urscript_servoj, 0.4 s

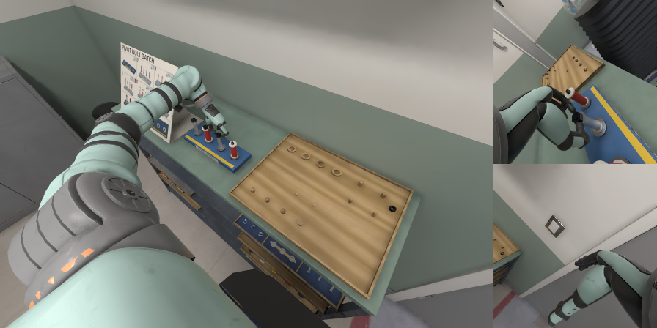R joints 104 99 -51 105 140 -117 75, 407 -351 507, 0 0 -100, 100 0 0, 81, tips 13 -10 103, 18 89 104, 3 90 105. L joints 30 69 -18 61 145 -112 -61, 430 496 88, 0 0 -100, -8 100 0, 13, tips 15 -21 90, 14 -57 92, 6 -37 55. Torso joints 279. Base. Head 40 47. Camera 100 52 582, 45 44 -77, 64 -76 -6
servoj([1.8097, 1.7296, -0.8937, 1.8407, 2.4385, -2.0426, 1.3031]) # right
rq_move(0) # right
set_thumb([0.013, -0.010, 0.103]) # right
set_index([0.018, 0.089, 0.104]) # right
set_middle([0.003, 0.090, 0.105]) # right
servoj([0.5226, 1.2104, -0.3202, 1.0686, 2.5299, -1.9584, -1.0646]) # left
rq_move(214) # left
set_thumb([0.015, -0.021, 0.090]) # left
set_index([0.014, -0.057, 0.092]) # left
set_middle([0.006, -0.037, 0.055]) # left
set_torso([0.279])
set_base([0.000, 0.000, 0.0000])
set_head([0.7015, 0.8192])

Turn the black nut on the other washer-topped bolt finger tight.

servoj([1.8083, 1.7282, -0.8942, 1.8385, 2.4366, -2.0414, 1.3011]) # right
servoj([0.1396, 1.3518, -0.1477, 1.4567, 2.1979, -1.1893, -0.6162]) # left
rq_move(216) # left
set_thumb([0.014, -0.022, 0.090]) # left
set_middle([0.006, -0.037, 0.062]) # left
set_base([0.000, 0.000, -0.0003])
